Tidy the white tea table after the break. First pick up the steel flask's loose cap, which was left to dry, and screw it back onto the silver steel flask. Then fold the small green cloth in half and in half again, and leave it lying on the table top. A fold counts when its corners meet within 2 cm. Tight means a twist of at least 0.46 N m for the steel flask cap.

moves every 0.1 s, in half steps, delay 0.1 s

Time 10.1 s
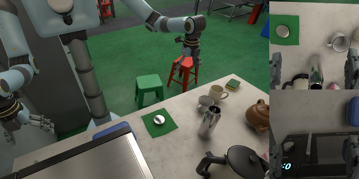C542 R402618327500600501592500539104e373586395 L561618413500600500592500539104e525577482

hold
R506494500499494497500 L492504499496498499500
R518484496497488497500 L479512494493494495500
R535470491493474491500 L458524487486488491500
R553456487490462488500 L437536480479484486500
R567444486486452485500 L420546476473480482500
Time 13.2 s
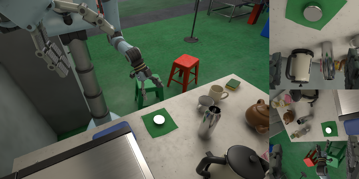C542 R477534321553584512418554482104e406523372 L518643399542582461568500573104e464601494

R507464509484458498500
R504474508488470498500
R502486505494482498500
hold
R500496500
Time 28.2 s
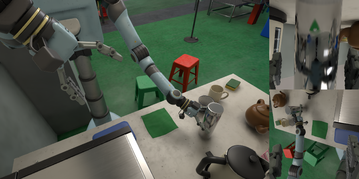C542 R479555323550585517426552458104e406539371 L588665363577534446558500582104e502612453

hold
L500500500
L500500500500500500460
L500500500500500500460
L500498500500500500460
L500498500500500500460
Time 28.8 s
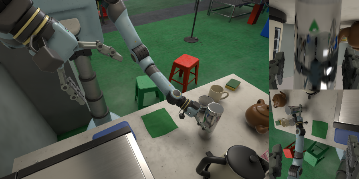C542 R479555323550585517426552458104e406538371 L588665364577534446558500582085e502611453

L499498502500500500460
L499498502500500500460
L499498502500500500490
L500498500500500500490
L500498500500500500490
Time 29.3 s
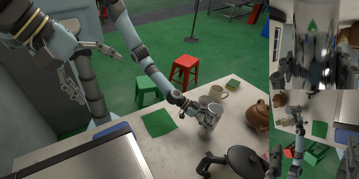C542 R479555323550585517426552458104e406539371 L588665364577534446558500582066e502611453

hold
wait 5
L497498501
hold
hold
hold
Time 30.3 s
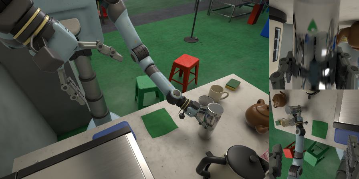C542 R479555323550585517426552458104e406539371 L588665364577534446558500582066e502612453

L499482502
L497464501
L492446497501504498500
L481436493503508497500
L459434485506514496500
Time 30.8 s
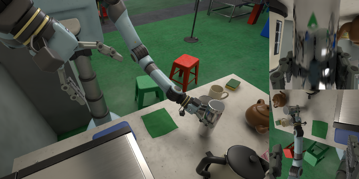C542 R479555323550585517426552458104e406538371 L587656363576535444560499580066e502614459

L439436476509522493500
L426440469510528491500
L423440466510530491500
L423442466510530491500
L423442466512530491500
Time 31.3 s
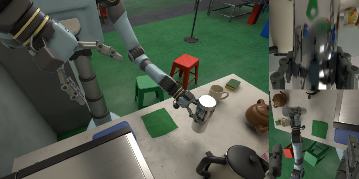C542 R479555323550585517426552458104e406538371 L569641355564536432576488564066e496619465

L422440468512530491500
L422442468510530491500
L422442468510530489500
L423442466510530491500
L423440466512530491500
